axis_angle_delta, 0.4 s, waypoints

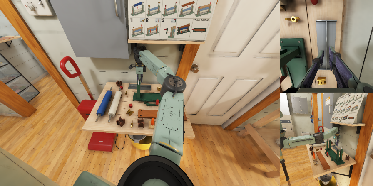R 837 264 65, -1 0 -100, 96 27 0, 15. Base. Head 21 43. Camera 233 30 540, 68 26 -69, 36 -93 0

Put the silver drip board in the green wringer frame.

position: 0.1 -0.4 -4.4; rotation: 0.00 -0.96 -0.29 0.6
base: 0.0 0.0 0.0
head: -0.1 -0.1
